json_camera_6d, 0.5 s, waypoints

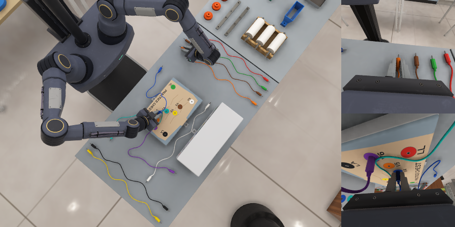R -67 1 1224, 51 -31 80, -65 -75 12, 11. L 79 -375 1324, -59 -38 72, 63 -77 11, 11. Base. Camera 2131, -1 -15 -99
{"right": {"position": [-0.067, 0.001, 1.224], "rotation": [-0.565, 0.586, 0.581, -0.650, -0.749, 0.124], "gripper": 0.011}, "left": {"position": [0.079, -0.375, 1.324], "rotation": [-0.510, -0.513, -0.690, 0.630, -0.769, 0.106], "gripper": 0.011}, "base": [0.000, 0.000, 0.000]}

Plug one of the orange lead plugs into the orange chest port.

{"right": {"position": [-0.067, 0.001, 1.222], "rotation": [-0.565, 0.586, 0.581, -0.651, -0.750, 0.122], "gripper": 0.033}, "left": {"position": [0.035, -0.341, 1.254], "rotation": [-0.608, -0.576, -0.547, 0.631, -0.769, 0.108], "gripper": 0.000}, "base": [0.000, 0.000, 0.000]}
